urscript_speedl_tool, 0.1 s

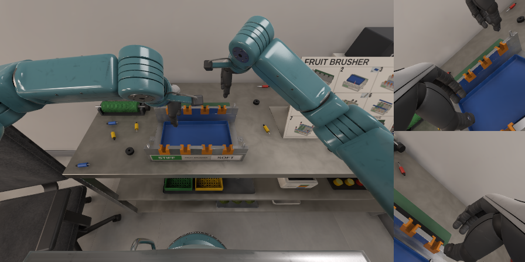R 99 325 441, 0 100 0, 3 0 100, 30, tips 15 24 125, 21 69 126, 4 70 125. L -62 328 312, 4 100 -2, 0 -2 -100, 30, tips 15 -24 125, 21 -69 126, 4 -69 126. Base. Head 0 52. Camera 1358, 0 78 62, 100 0 0

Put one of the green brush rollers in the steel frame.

speedl(in_tool([0.000, 0.000, 0.000, 0.00, 0.00, 0.00]), a=5) # right
rq_move(174) # right
set_thumb([0.000, 0.000, 0.000]) # right
set_index([0.000, 0.000, 0.000]) # right
set_middle([0.000, 0.000, 0.000]) # right
speedl(in_tool([-0.204, -0.128, -0.145, -0.01, 0.04, 0.04]), a=5) # left
rq_move(174) # left
set_thumb([0.000, 0.000, 0.000]) # left
set_index([0.000, 0.000, 0.000]) # left
set_middle([0.000, 0.000, 0.000]) # left
set_base([0.000, 0.000, 0.00])
set_head([0.00, 0.00])
